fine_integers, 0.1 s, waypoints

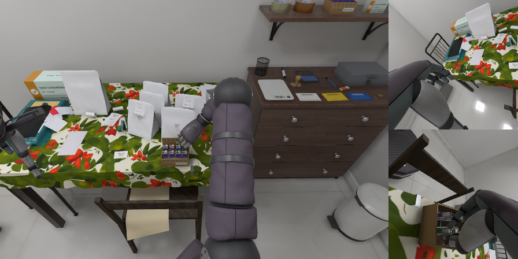R 522 -512 86, 44 9 -89, -19 98 0, 0, tips 15 31 140, 15 54 140, 7 35 79, -9 32 69, -22 32 62. L 584 -3 389, 0 0 -100, -100 0 0, 114, tips 15 24 137, 21 -109 141, 4 -109 141, -13 -110 136, -28 -111 118. Camera 30 -61 837, 50 -51 -70, -72 -70 0
52174,-51182,8613,-2593,26638,630,0,1507,3051,13983,1547,5362,14040,663,3515,7902,-871,3232,6943,-2235,3194,6155,58356,-290,38944,22221,-22206,-40,11420,1504,2438,13741,2106,-10924,14062,403,-10931,14050,-1255,-10999,13594,-2806,-11108,11815

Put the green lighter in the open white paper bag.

52142,-51135,8666,-2566,26560,668,0,1593,4038,13624,1626,4344,13600,662,3511,7566,-871,3230,6606,-2233,3264,5982,58377,-229,38913,22228,-22203,-23,11420,1504,2438,13741,2106,-10924,14062,403,-10931,14050,-1255,-10999,13594,-2806,-11108,11815
